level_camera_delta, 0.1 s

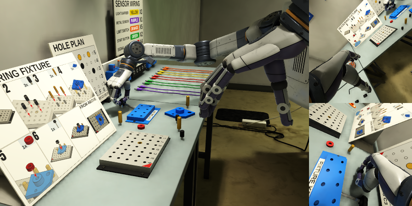R -135 372 1050, 0 100 0, -61 0 -79, 3, tips 18 34 106, 19 58 108, 6 45 63, -10 41 57, -22 41 52. L 143 163 417, 0 100 0, 91 0 -43, 96, tips 15 12 123, 21 -106 124, 4 -106 125, -13 -107 122, -28 -104 102. Base. Camera 415, 0 33 94, 100 1 0

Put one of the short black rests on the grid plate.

R502493496500500500498t500504498i501495498m500500500r499501499l500500499
